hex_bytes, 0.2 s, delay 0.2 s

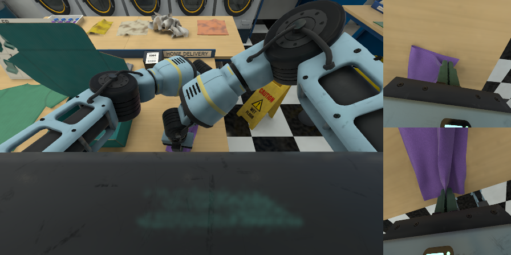R -50 531 200, -1 100 0, 99 1 -15, 2. L 34 526 425, -1 100 -1, 99 1 -11, 2. Base. Head 0 60. Camera 561, 0 87 50, 100 0 0

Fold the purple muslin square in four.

7FE80C821800800800F3D802816838800800800FFF800800800800800
